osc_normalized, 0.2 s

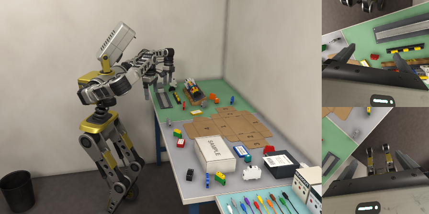R 341 -16 261, 0 0 -100, 0 -100 0, 110. L 300 358 191, -1 -18 -98, -5 98 -18, 110. Base. Camera 961 -1369 896, -35 83 -44, 93 37 -4

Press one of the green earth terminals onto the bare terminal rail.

[0.000, 0.000, 0.000, 0.000, 0.000, 0.000, -1.00, 0.015, -0.090, -0.030, 0.029, -0.013, -0.110, -1.00, 0.000, 0.000, 0.000]
